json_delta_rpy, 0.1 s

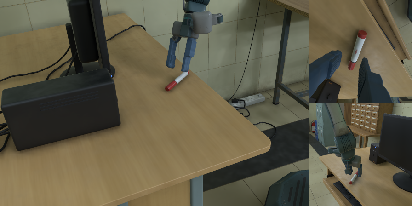R 566 162 799, 4 49 -87, -99 10 2, 40. Camera 168 1104 1312, 41 -74 -53, -89 -44 -7

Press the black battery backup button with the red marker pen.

{"arm": {"position": {"x": 1.0, "y": 3.4, "z": -8.0}}}
